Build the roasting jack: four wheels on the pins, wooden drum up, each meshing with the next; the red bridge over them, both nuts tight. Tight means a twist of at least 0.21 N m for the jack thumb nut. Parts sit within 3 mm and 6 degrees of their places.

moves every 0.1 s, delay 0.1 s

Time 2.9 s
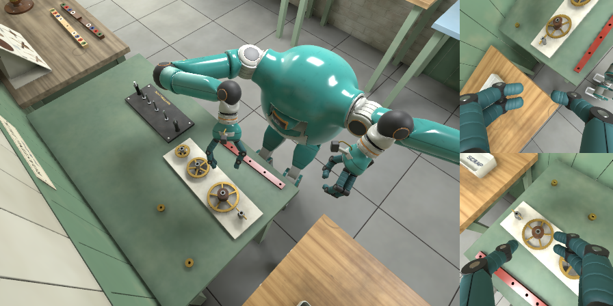C559 R499693351494583445400498508056t500462645i512535647m488535647e445668426 L569672330453585475514535593037t500530633i512476630m488476630e666648339

R509518463498503499500 Li500497501m500497501
R507514470498502499500 Lt500498498
R505511478 Lt500498499
R501506488
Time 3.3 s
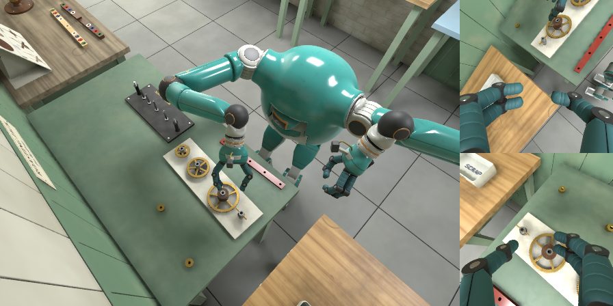C559 R502699339493582443401500511056t500463645i512535647m488535647e450670418 L569672330453585475514535593039t500529630i512474630m488474630e666648339

R500502496
hold
hold
B500502497
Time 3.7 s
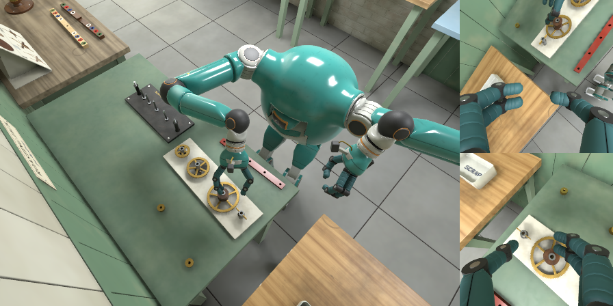C559 R503700337493582443401500511056t500463645i512535647m488535647e451671416 L569672330453585475514535593038t500528630i512473630m488473630e666648339

B499508487
B497516473
B496523461
B496529453
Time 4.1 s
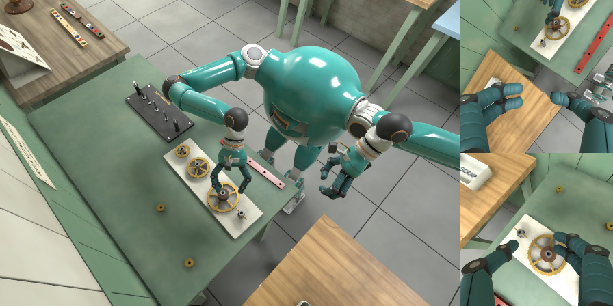C559 R500700339490582443401500517056t500463645i512535647m488535647e453671420 L566672329452585478520535592038t500528630i512473630m488473630e665648334

B496531449
B496530449
B496527455
B497521464
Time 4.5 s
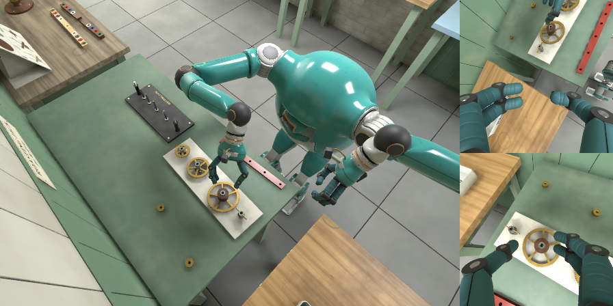C559 R497700345482582445405500531056t500463645i512535647m488535647e462671432 L561672325449585485533535588038t500528630i512473630m488473630e659648316

B498514476
hold
hold
hold
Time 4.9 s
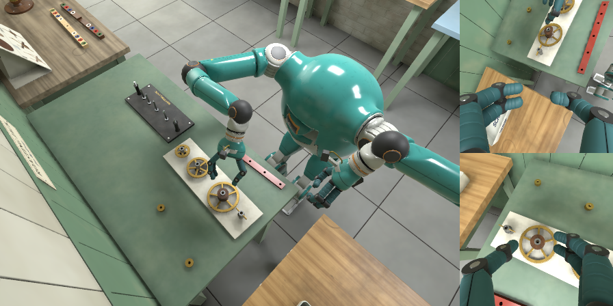C559 R496700347479582447407500537056t500463645i512535647m488535647e467671438 L558672324448585488538535586038t500528630i512473630m488473630e655648307

hold
hold
hold
hold
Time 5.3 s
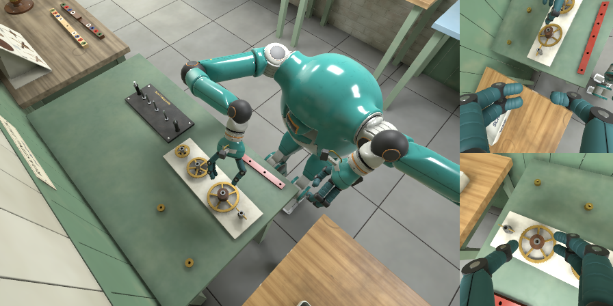C559 R496700348479582447407500537056t500463645i512535647m488535647e467671438 L558672324448585488538535586038t500528630i512473630m488473630e655648307

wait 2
L500500499
L500501498
L499502497499499500500
L499502496499498499500
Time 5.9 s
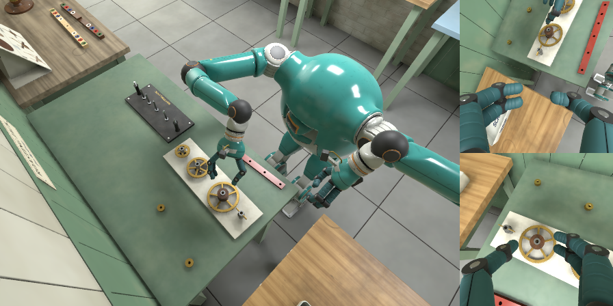C559 R496700348479582447407500537056t500463645i512535647m488535647e467671438 L558672323448585488538535586038t500528630i512473630m488473630e655648307

L499502495
L500502494499498499500e501497502
L500503492499498499500e502496503
L500502491498497500500e502496503
